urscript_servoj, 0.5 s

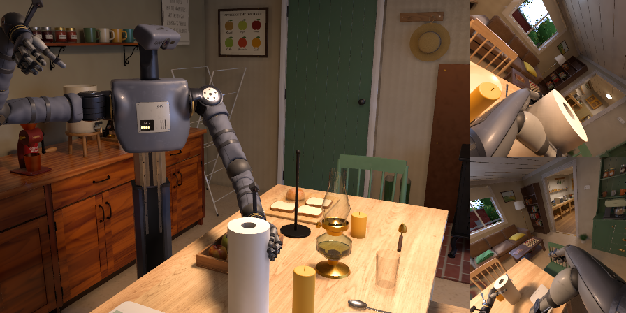R joints 88 66 -28 104 87 -90 74, 496 -311 691, 33 69 -64, 92 -38 6, 96, tips 15 -12 123, 21 106 124, 4 106 125, -13 107 122, -28 104 102. L joints 40 12 -27 49 25 6 91, 802 160 244, 66 -75 0, -75 -66 0, 96, tips 15 18 120, 21 -106 124, 4 -103 125, -12 -106 121, -28 -101 104. Torso joints 789. Camera 1838 -198 746, -93 28 -24, 29 96 0
servoj([1.5335, 1.1458, -0.4821, 1.8099, 1.5158, -1.5628, 1.2979]) # right
rq_move(0) # right
set_thumb([0.015, -0.012, 0.123]) # right
set_index([0.021, 0.106, 0.124]) # right
set_middle([0.004, 0.106, 0.125]) # right
set_ring([-0.013, 0.107, 0.122]) # right
set_little([-0.028, 0.104, 0.102]) # right
servoj([0.7010, 0.2162, -0.4713, 0.8548, 0.4396, 0.1089, 1.5861]) # left
rq_move(0) # left
set_thumb([0.015, 0.018, 0.120]) # left
set_index([0.021, -0.106, 0.124]) # left
set_middle([0.004, -0.103, 0.125]) # left
set_ring([-0.012, -0.106, 0.121]) # left
set_little([-0.028, -0.101, 0.104]) # left
set_torso([0.789])

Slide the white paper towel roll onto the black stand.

servoj([0.7009, 0.2153, -0.4703, 0.8547, 0.4390, 0.1089, 1.5851]) # left
rq_move(62) # left
set_thumb([0.016, -0.014, 0.126]) # left
set_index([0.021, -0.091, 0.128]) # left
set_middle([0.004, -0.096, 0.126]) # left
set_ring([-0.012, -0.100, 0.122]) # left
set_little([-0.028, -0.099, 0.105]) # left
